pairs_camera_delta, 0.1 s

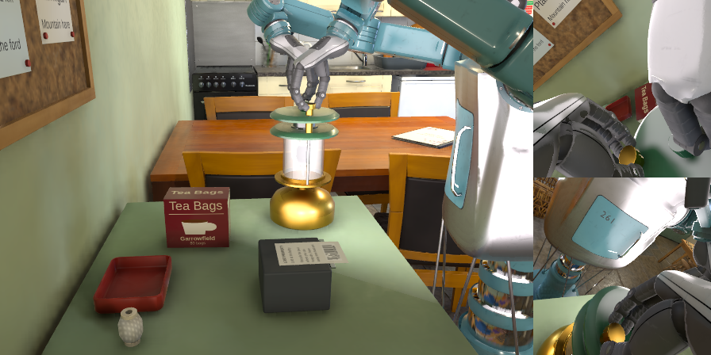R 78 -195 1046, 0 95 33, 68 24 -70, 19, tips 16 30 124, 25 64 125, 6 63 126. L 92 -157 937, 0 95 32, 89 -15 43, 18, tips 16 -30 124, 24 -63 126, 6 -63 125. Base. Camera 441, 0 -95 -32

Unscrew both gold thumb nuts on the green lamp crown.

R: position x=+0 y=-1 z=+1 rotation rx=+0.3 ry=+17.1 rz=+6.4 grip=+2 thumb thumb_x=+0 thumb_y=-2 thumb_z=+0 index index_x=+0 index_y=+1 index_z=+0 middle middle_x=+0 middle_y=+0 middle_z=+0 | L: position x=+0 y=+0 z=+0 rotation rx=+0.0 ry=+16.7 rz=+5.7 grip=+2 thumb thumb_x=+0 thumb_y=+1 thumb_z=+0 index index_x=+0 index_y=+0 index_z=+0 middle middle_x=+0 middle_y=-2 middle_z=+0 | base forward=+0 left=+0 turn_left=+0.0
